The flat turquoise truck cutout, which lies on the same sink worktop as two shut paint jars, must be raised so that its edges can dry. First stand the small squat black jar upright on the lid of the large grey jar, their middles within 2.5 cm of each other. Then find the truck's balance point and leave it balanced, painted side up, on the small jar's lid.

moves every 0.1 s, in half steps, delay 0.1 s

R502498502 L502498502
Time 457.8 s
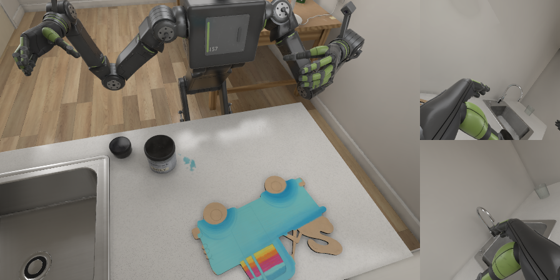C552 R398588385560525424425485435096t515488623i521606624m504606625r487607622l472604602e402653455 L554585380402519490495525597096t515512623i521394624m504394625r487393622l472396602e609650442

R502492502 L502494502
R502478502e500480500 L502480502e500482500
R502462502e500464500 L502462502e500464502
R504452502e500454500 L502452502e500454500
R504452502e500456500 L502456502e500456500
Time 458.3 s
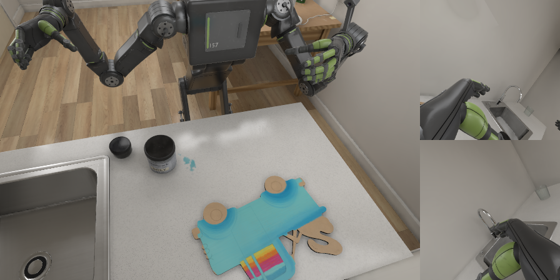C552 R398581385560525424425485435096t515488623i521606624m504606625r487607622l472604602e401646455 L554578380402519490495525597096t515512623i521394624m504394625r487393622l472396602e609643442

R502460502e504462502 L502462502e498462504
R500474502e504476502 L502476502e498476504
hold
R502498504 L502498504
hold
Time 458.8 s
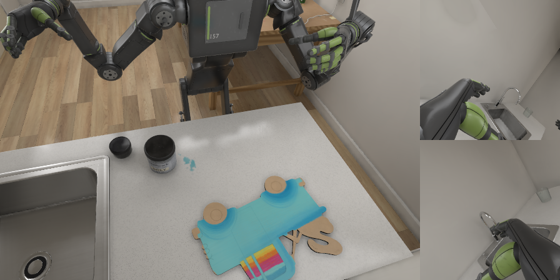C552 R398575385560525424425485435096t515488623i521606624m504606625r487607622l472604602e402640455 L554573380402519490495525597096t515512623i521394624m504394625r487393622l472396602e609638443

hold
hold
R509516491502494502500
R518538478506488501500
R525562467510484503500
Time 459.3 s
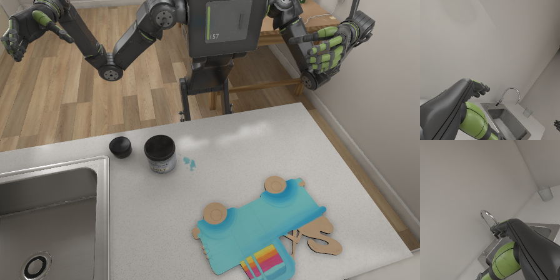C552 R400580382564527428428486432096t515488623i521606624m504606625r487607622l472604602e404642455 L555573380402519490495525597096t515512623i521394624m504394625r487393622l472396602e609638442

R530578462515480504500
R532586464517478506500
R533588470517476506500
R532590478517478508500
R531594487519480512500
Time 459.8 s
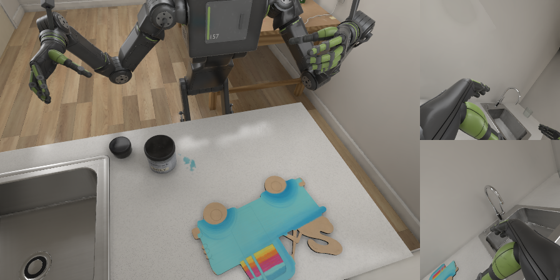C552 R408604374575540448445494417096t515488623i521606624m504606625r487607622l472604602e410648459 L554573380402519490495525597096t515512623i521394624m504394625r487393622l472396602e609638442

R530594497520482514500
R527594503518484518500
R522594502517486522500
R520588496515488525500
R515568486510490521500
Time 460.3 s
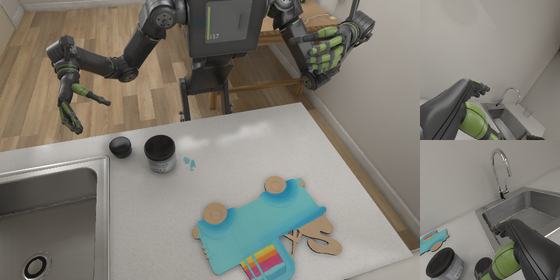C552 R415634373571563469460500409096t515488623i521606624m504606625r487607622l472604602e413650466 L555573380402519490495525597096t515512623i521394624m504394625r487393622l472396602e609638442

R508546481506492515500
R504522485503496510500
hold
hold
R500496504498500500500
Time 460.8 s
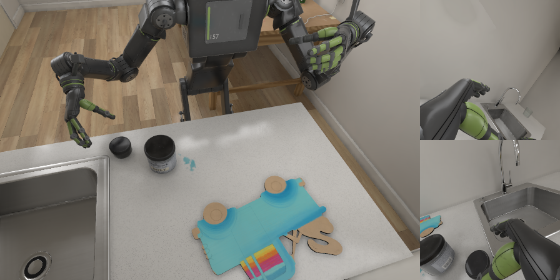C552 R416639370569567472462500407096t515488623i521606624m504606625r487607622l472604602e413650465 L554573380402519490495525597096t515512623i521394624m504394625r487393622l472396602e609638442

hold
hold
R502496502
hold
R508504501500496502500t500505501i500495501m500495500r500495500l500497502
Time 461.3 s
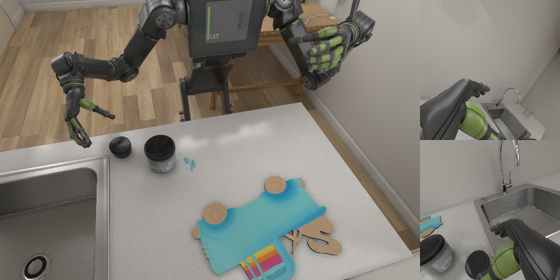C552 R416638370569567472462500407096t515488623i521606624m504606625r487607622l472604602e413650465 L555573380402519490495525597096t515512623i521394624m504394625r487393622l472396602e609638442

R520520498503490506500
R531538493503490506500m500495500r500495500l500497502
R539552490501492506500t500506501i500497500m500499500
R539554490500494504500t500501500i500499500m500499500
R533546492
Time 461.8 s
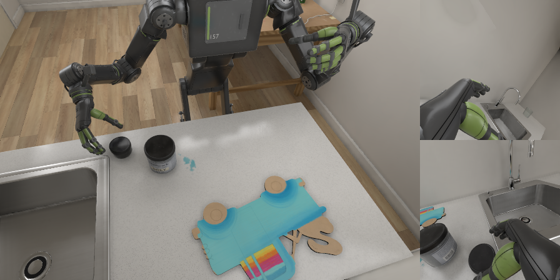C552 R425651368568571479470500405090t515495624i521599625m504601625r488601622l472601604e416653466 L555573380402519490495525597096t515512623i521394624m504394625r487393622l472396602e609638442

R528534495t500498500i500501500
R522524498i500501500
R514514498500500502500
R506506501
R502498502500500500500
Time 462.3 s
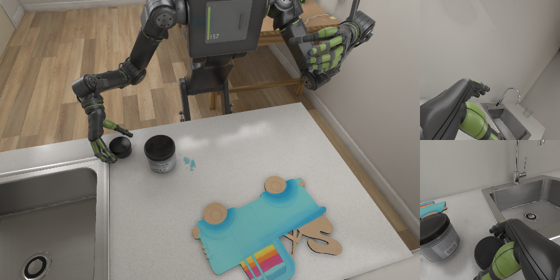C552 R428656367567571479470500405092t515493625i521600625m504601625r488601622l472601604e420655467 L555573380402519490495525597096t515512623i521394624m504394625r487393622l472396602e609638442

hold
hold
hold
hold
R500496504
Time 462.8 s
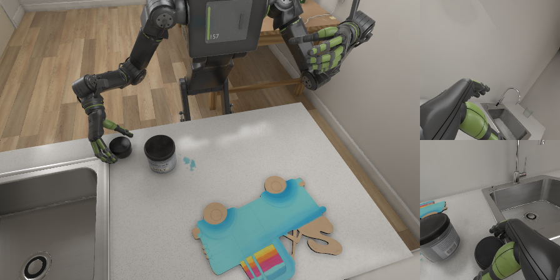C552 R428656367567571479470500405092t515493625i521600625m504601625r488601622l472601604e420655467 L555573380402519490495525597096t515512623i521394624m504394625r487393622l472396602e609638442

hold
R500496504
hold
hold
Rt500504500i500495500m500495500r500495500l500496502
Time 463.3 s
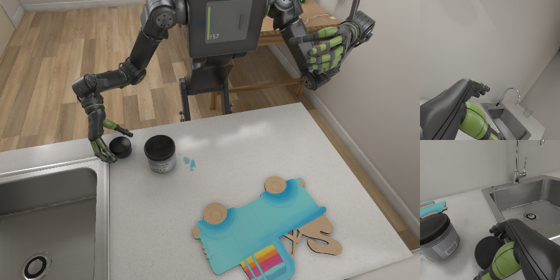C552 R428656367567571479470500405092t515494625i521600625m504601625r488601622l472601604e420655467 L555573380402519490495525597096t515512623i521394624m504394625r487393622l472396602e609638442

hold
Rt500504500i500495500m500495500r500495500
Rt500503500i500495500m500495500r500495500l501497502
Rt500504500i500495500m500495500r500495500l501497501
Ri500495500m500495500r500495500l500496502
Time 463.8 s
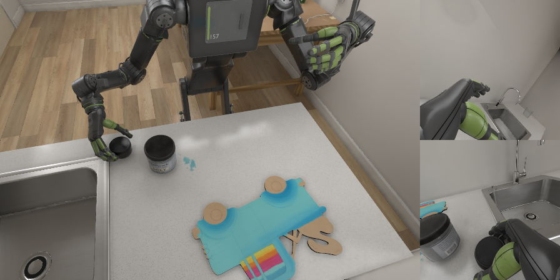C552 R428656367567571479470500405078t515500625i521592625m504593625r488593622l473594607e420655467 L555573380402519490495525597096t515512623i521394624m504394625r487393622l472396602e609638442

Rt500503500i500495500m500495500r500495500l500495502
Rt500503500i500495500m500495500r500495500l500495501
Rt500503500i500495500m500495500r500495500
Rt500503500i500495500m500495500r500495500l500496500
Rt500503500i500495500m500495500r500495500l499495500
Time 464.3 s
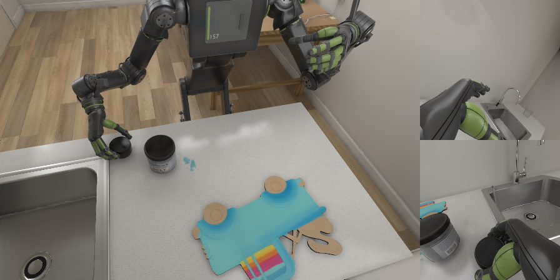C552 R428656367567571479470500405066t515504625i521584625m504585625r488585622l473587609e420655467 L555573380402519490495525597096t515512623i521394624m504394625r487393622l472396602e609638442

Rt500503500i500495500m500495500r500495500
Rt500503500i500495500m500495500r500495500l500495500
Rt500499500i500501500m500495500r500495500l500495500
Rt500507500i500497500m500499500r500496500
Rt501525498i500488499m500495499
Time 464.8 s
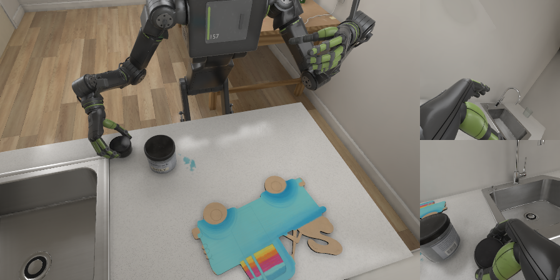C552 R428656367567571479470500405061t515505625i521581625m504580626r488578622l472578609e420655467 L555573380402519490495525597096t515512623i521394624m504394625r487393622l472396602e609638442

Rt502542492i500479497m500491498r500495499
Rt503545489i499477495m500488497r500494499
R500494502t503545488i499474494m500485496r500493499l500498500
R500478502t502544488i499473494m500484496l500497500
R502458500500498500500r501493499
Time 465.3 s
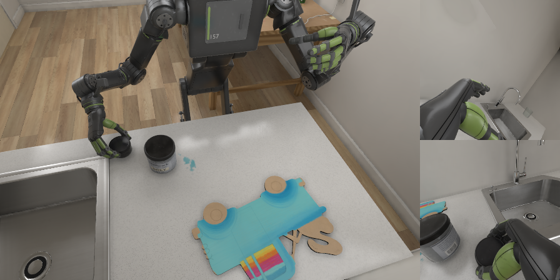C552 R428654367567571479470500405056t517510625i521580625m504580625r487578622l472576609e419654467 L555573380402519490495525597096t515512623i521394624m504394625r487393622l472396602e609638442

R506442495500496500500r501493499
R509432489500496500500
R518420478500492500500
R531416470500486500500
R547422467498482500500t500544488
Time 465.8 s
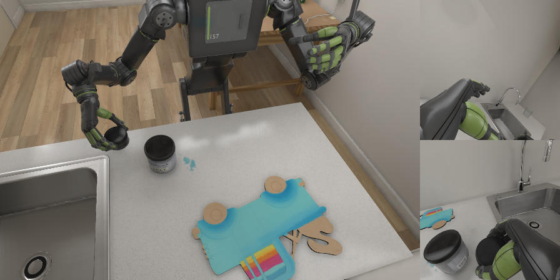C552 R432636362569571484477500403055t517510625i521580625m503580625r487578622l472575609e410648455 L554573380402519490495525597096t515512623i521394624m504394625r487393622l472396602e609638442

R563432467498480500500
R580446475500480500500
R589462484500480500500e500482442
R594480494500482498500
R590496498498484498500
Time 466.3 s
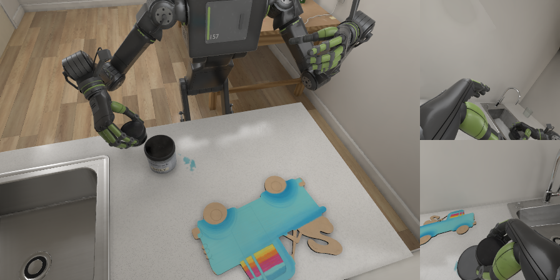C552 R456624356571571498497500400055t517510625i521580625m503580625r487578622l472575609e407641438 L555573380402519490495525597096t515512623i521394624m504394625r487393622l472396602e609638443

R569514502498490500500
R543522505500494500500t499544488
R519516506
hold
hold
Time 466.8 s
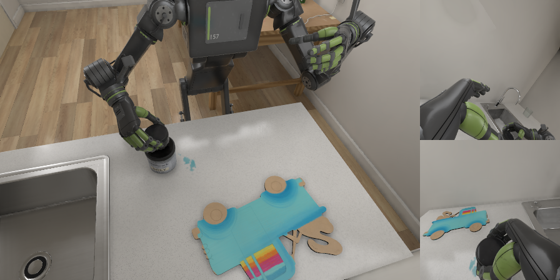C552 R464628356571571501501500400055t515510625i521580625m503580625r487578622l472575609e410643436 L555573380402519490495525597096t515512623i521394624m504394625r487393622l472396602e609638443

hold
R502508502
R502518504
R502518504
R500514502
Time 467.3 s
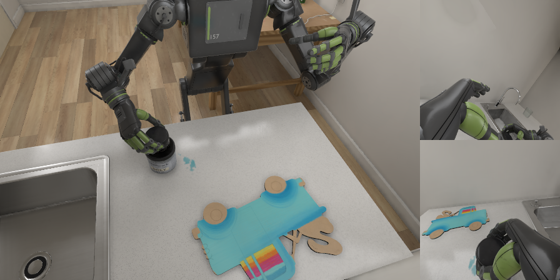C552 R464632357571571501501500400055t515510625i521580625m503580625r487578622l472575609e410644438 L555573380402519490495525597096t515512623i521394624m504394625r487393622l472396602e609638443

R500508502
hold
hold
Rt499523497i499487498m501492499r501496499
Rt501500500i500499500m500499500r500499500
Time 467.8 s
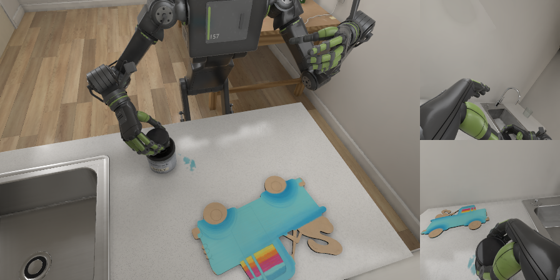C552 R464633356571571501501500400055t515510625i521580625m504580625r487579622l472575609e411645439 L555573380402519490495525597096t515512623i521394624m504394625r487393622l472396602e609638443

Rt500498500i500502500m500502500r500502500l500502500
Rt500496500i500505500m500504500r500505500l500505500
Rt500491499i500511500m500511500r500511500l500513500
Rt500486499i500516500m500516500r500516500l500517498
Rt500491500i500510500m500511500
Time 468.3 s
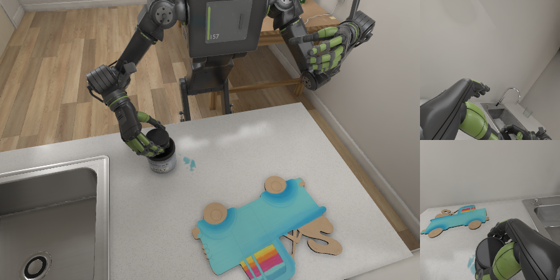C552 R464633356571571501501500400077t515499624i521591626m504591626r487589622l472588609e411645439 L555573380402519490495525597096t515512623i521394624m504394625r487393622l472396602e609638443

Rt500498500l501506498
Rr500501500l500504498
Rt500503500l500503499
hold
hold
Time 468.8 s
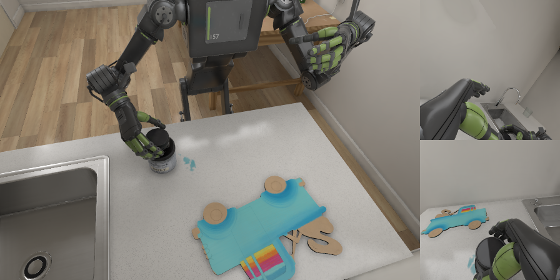C552 R464633356571571501501500400083t515498624i521595626m504596625r487596622l472597606e411645439 L555573380402519490495525597096t515512623i521394624m504394625r487393622l472396602e609638443

R494478501t500490499i500510499m500511500r501508500l500508496
R488458497498500502500
R489442489497502506500r500508500
R502436478495502511500i500502499r500505500
R528440459490502517500
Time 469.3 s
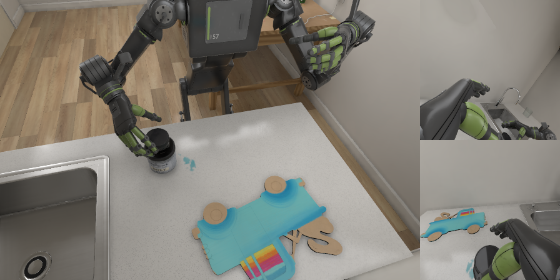C552 R463621352566575498500497400096t515488623i521604625m504606626r488606622l472604602e407638431 L554573380402519490495525597096t515512623i521394624m504394625r487393622l472396602e609638443

R552450442486502522500e515456414
R569468436485502524500i500503499e537468413
R582484439483502524500
R586496442482500522500
R588504444482498520500
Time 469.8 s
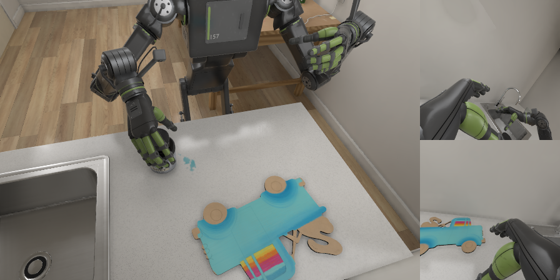C552 R480616336550586487501484401096t515488623i521604625m504607626r488607622l472604602e417629409 L555573379402519490495525597096t515512623i521394624m504394625r487393622l472396602e609638443

R589510448482498518500
R589516450482498518500
R589522450484496518500
R589524452484494516500
R589526454484494516500
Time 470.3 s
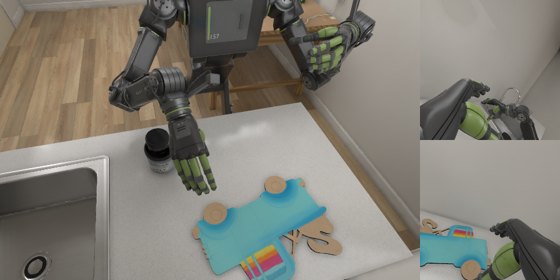C552 R503621320535590475509470405096t515488623i521605625m504607626r488607622l472604602e436628397 L555573380402519490495525597096t515512623i521394624m504394625r487393622l472396602e609638443

R590530456484494516500
R590532458483492514500
R590534458483492512500
R588538458483492512500
R586540460485492512500
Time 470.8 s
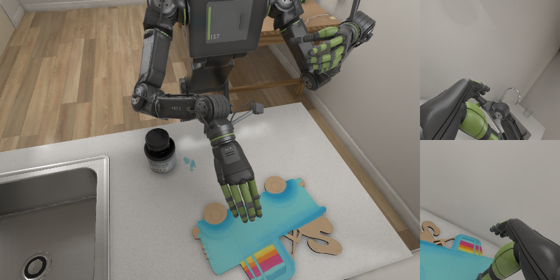C552 R526630307525590464520459411096t515488623i521605625m504607626r488607622l472604602e455627392 L555573380402519490495525597096t515512623i521394624m504394625r487393622l472396602e609638443

R584544463485490512500
R584546463485490510500
R580550463487490509500
R573552466489490507500
R555546472492492505500
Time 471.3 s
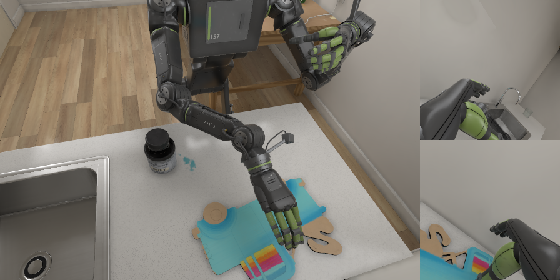C552 R547642295519587455532451419096t515488623i521605625m504607626r488607622l472604602e476622391 L555573380402519490495525597096t515512623i521394624m504394625r487393622l472396602e609638443

R536536482496496502500e554468498
R517520492e530476499
R502508502498500498500
R498500504
hold
